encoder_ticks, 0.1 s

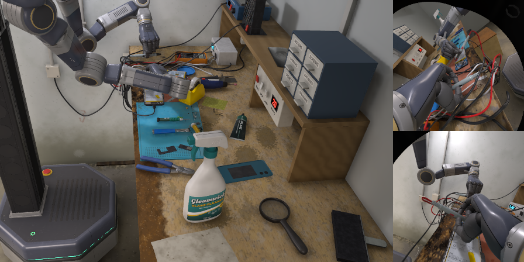R joints -43 39 64 55 33 -114 -84, 386 77 44, -50 49 -71, 3 84 55, 0, tips 17 38 104, 18 57 108, 7 45 62, -10 43 56, -22 42 51. L joints 44 22 -16 89 58 -115 -86, 405 249 61, 4 -18 -98, -16 97 -19, 0, tips 17 -38 105, 19 -58 107, 7 -45 62, -10 -43 56, -22 -41 51. Torso joints 549. Base. Camera 326 -1208 754, 18 79 -59, 98 -16 8
1561,2497,2778,2675,2418,747,1089,0,17,38,104,18,57,108,7,45,62,-10,43,56,-22,42,51,2545,2295,1864,3062,2708,738,1066,0,17,-38,105,19,-58,107,7,-45,62,-10,-43,56,-22,-41,51,549,0,0,2048

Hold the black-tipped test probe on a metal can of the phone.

1560,2498,2778,2677,2418,745,1090,0,22,62,88,25,31,88,7,45,62,-10,43,55,-22,42,51,2577,2314,1819,3048,2743,738,1077,0,21,-63,87,24,-32,87,7,-45,62,-10,-43,55,-21,-41,51,549,0,0,2048
